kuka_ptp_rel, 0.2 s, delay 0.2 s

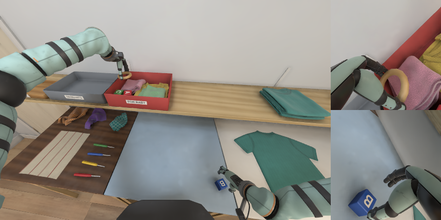R joints 54 81 -121 137 -11 -68 127, 259 -287 86, 11 -7 -99, 95 31 9, 62, tips 13 2 105, 18 76 105, 3 77 105. L joints 96 54 -75 65 104 -73 50, 665 217 437, 3 -5 -100, -99 11 -3, 68, tips 13 3 105, 17 -78 107, 3 -77 105. Torso joints 322. Base. Head 0 40. Camera 105 -1 697, 73 0 -68, 0 -100 0

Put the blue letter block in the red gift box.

R: PTP_REL {A1 -1.08, A2 -1.41, A3 0.57, A4 -1.63, A5 0.36, A6 -0.09, A7 0.66}
L: PTP_REL {A1 -0.89, A2 -1.60, A3 0.25, A4 -2.44, A5 -0.45, A6 1.13, A7 -1.51}
L: GRIP(53.2)
